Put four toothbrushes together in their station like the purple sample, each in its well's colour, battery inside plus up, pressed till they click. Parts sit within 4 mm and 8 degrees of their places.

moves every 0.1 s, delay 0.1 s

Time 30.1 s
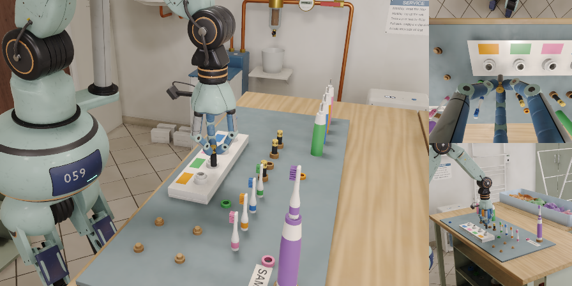C526 R497595440501600501577499564007t500487646i510506646m491506646e439473466

R486497491
hold
hold
hold
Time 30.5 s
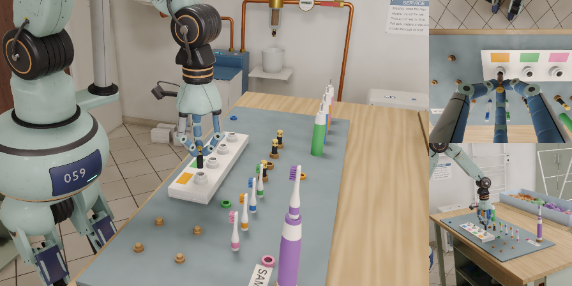C526 R493595438500600500577500564007t500487646i510506646m491506646e437472465

R500504500
R500508500
R501508500
R500506500
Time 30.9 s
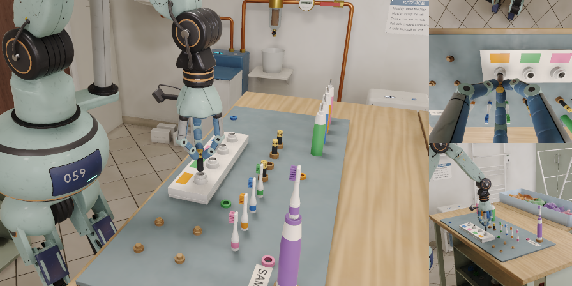C526 R493597438500600500577500564007t500487646i510506646m491506646e438473465

R500506500
R500506500
R501509500499500501500i476483480m525484479
R501513500498500503500
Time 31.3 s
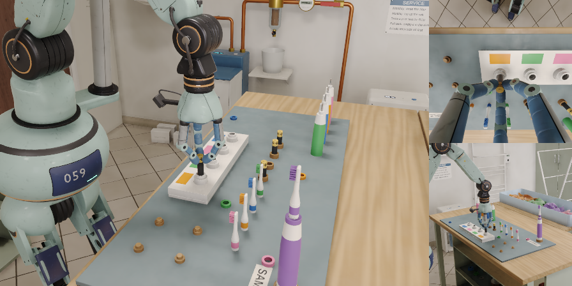C526 R494601438499600499577502564007t500487646i510506646m491506645e440474464

R501514501
R500512501
R500507500m524484480
hold
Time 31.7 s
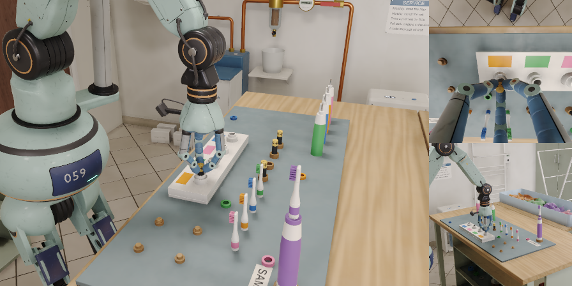C526 R494605438497600498577503564007t500487646i510506646m491506645e444476463

hold
R500499500t500516491i481487486m519487486
Rt500506497i493495496m507495496
R500499500t500499500i501500500m499501500
R500496500t500497500i503502500m498502500
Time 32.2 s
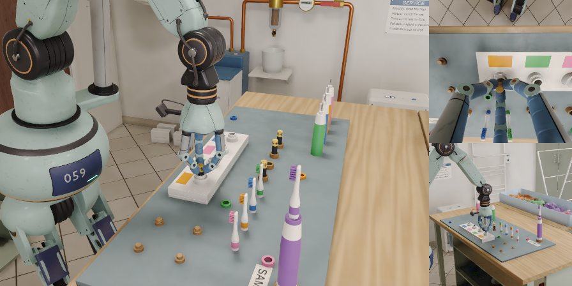C526 R494605438497600498577503564009t500486646i510506646m490506646e444476463

R501487500t500496500i504502500m496502500
R503479502t500493500i507504500m492504500
R515481506t500495500
R529487509501500499500
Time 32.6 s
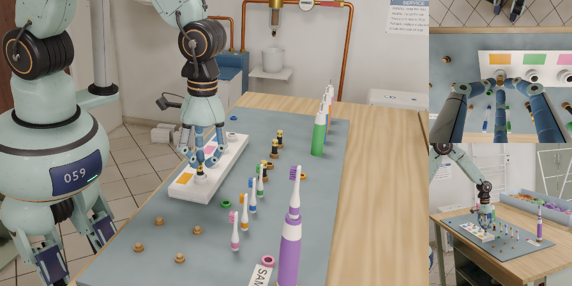C526 R496598439497600498577503564023t500479646i517509646m484510646e441474465

R540497512
R546504515
R548509516500499499500t500500501
R546511515
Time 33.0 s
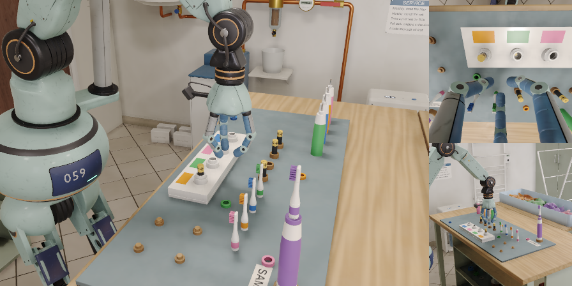C526 R513598444498600499577502564027t500478646i519511646m481511646e452481466

R539510513501500498500
R530508510
R516505505
R505502501
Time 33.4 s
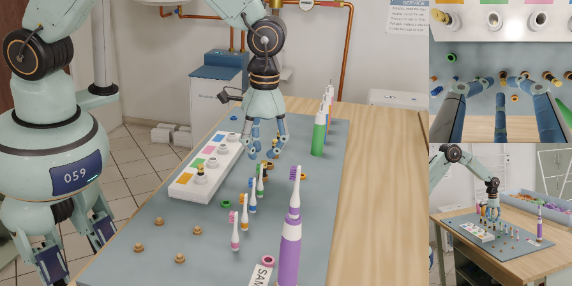C526 R529602449499600500577501564027t500478647i519511646m481511646e461488467

R500500500
hold
R499501500
R500507500
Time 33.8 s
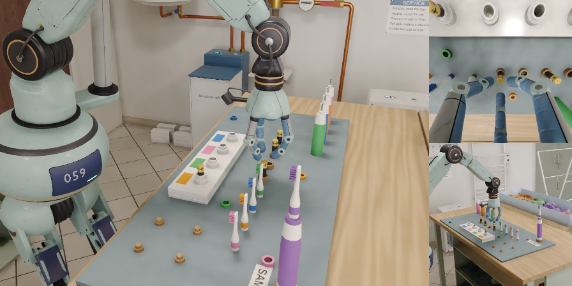C526 R529602449500600500577500564027t500478647i519511646m481511646e461488467

R500513499
R500513499
R500511500t500506500i496498501m503498501
R499507500
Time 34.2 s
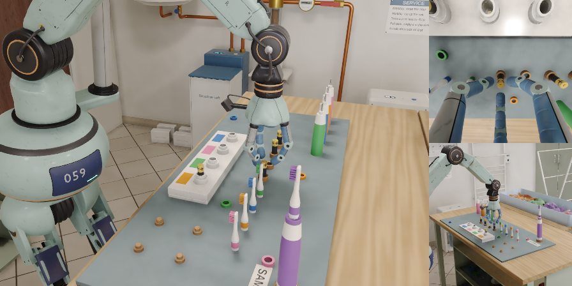C526 R529607449500600500577500564026t500480647i518510646m482511646e463491466

R500505500t500506499i496498500m504498500
R500503500t500506500i495497500m505497500
Rt500505500i495497500m505497500
R500501500t500505500i495497500m505497500
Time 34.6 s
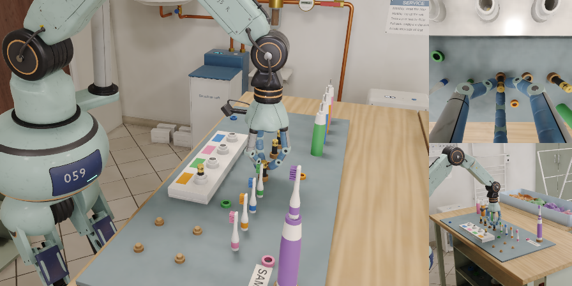C526 R529609449500600500577500564014t500487647i514508647m486508647e463491466

R500500500t500506500i494497500m505497500
R500493500t500509495i489494493m511494493
R499486500t500516490i478488484m522488485
R492481502t500522484i471483475m529483476
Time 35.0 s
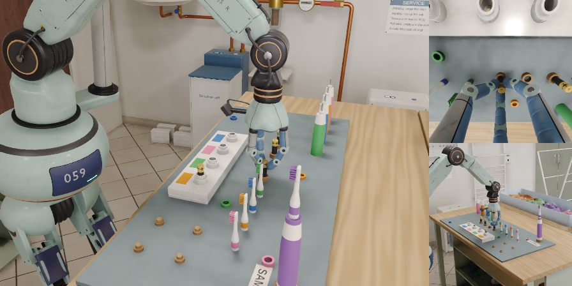C526 R529607449500600500577500564008t500490647i511506648m488507647e462490466

R482479504t500521486i472484477
R470480506i472485478m528484478
R461484507
R457488508
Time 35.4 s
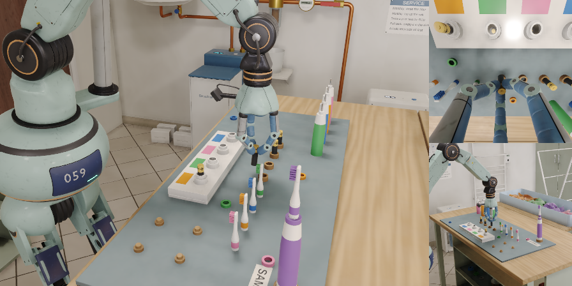C526 R519598451500600500577500564006t500491645i511506646m489507646e451480469

R457492508
R464495507
R473497505
R485498503
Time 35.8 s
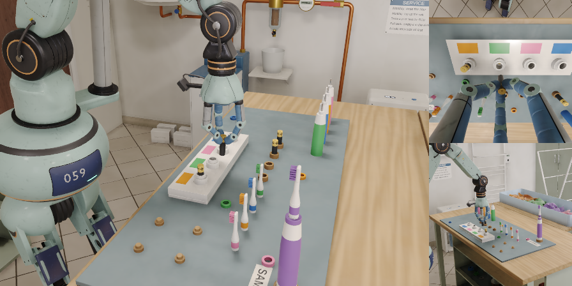C526 R502595455500600500577500564006t500491645i511505646m489507646e440472471

hold
R500500500
hold
R500501500
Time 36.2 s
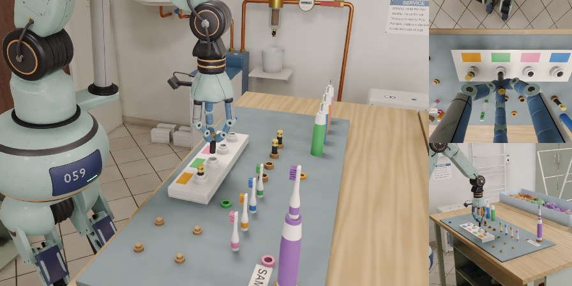C526 R500595455500600500577500564006t500491645i511505646m489507646e439472471

R500504500
R500508500
R500508500
R500506500t500519488i472486479
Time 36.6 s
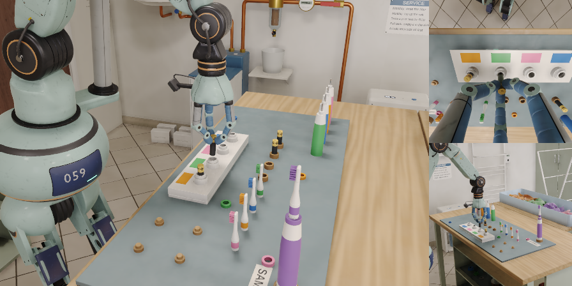C526 R500597455500600500577500564006t500491645i511505646m489507646e441473471

R500505500
R500506500
R499509499501500497500
R498513498503500495500i471487478m529484477
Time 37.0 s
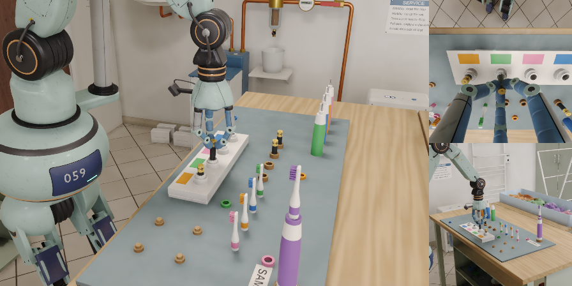C526 R500600455501600500576499564006t500491645i511506646m489506646e442473470

R498513499
R499512500
R500507500500500499500
R500502500
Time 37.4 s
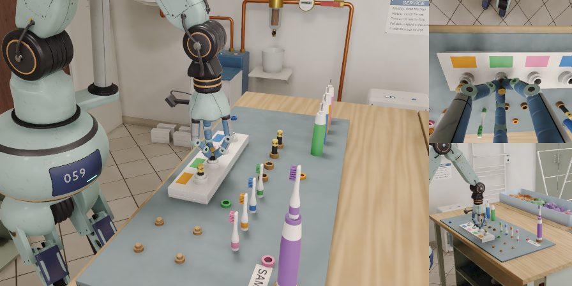C526 R499605455504600503576495564006t500491645i510506646m489506646e444475468

hold
hold
Rt500515491i477490485m523488484
R500499500t500505498i492496496m508496496
R500498500t500499500i501500500m499500500
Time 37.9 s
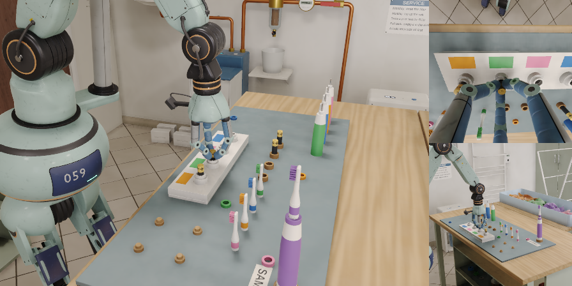C526 R499605455505600503576495564007t500491645i511506646m488507647e444475468

R500496500t500497500i503501500m498501500
R501488500t500495500i504502500m496502500
R503480502t500489500i507505499m493504499
R512480508500500501500i506504500m495503500
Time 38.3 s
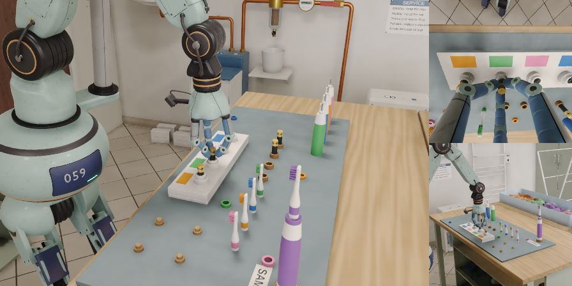C526 R500601455505600503576495564015t500486646i514507647m485508647e441473470

R524485514t500494500i504503500m497502500
R535495519499500502500
R541501522
R543505524499500501500
